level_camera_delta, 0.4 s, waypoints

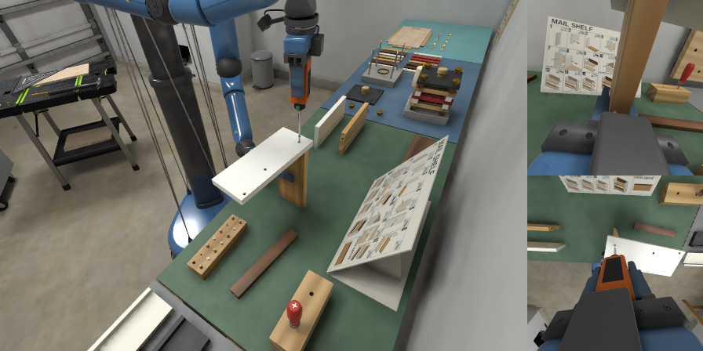R 67 312 615, 1 100 0, -36 0 -93, 46. L 53 623 632, 73 -3 -69, -69 1 -73, 22. Base. Camera 1557, -5 70 71, 100 7 0

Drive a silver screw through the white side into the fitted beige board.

R501523499501501501491 L500501499501500501478 B500500500
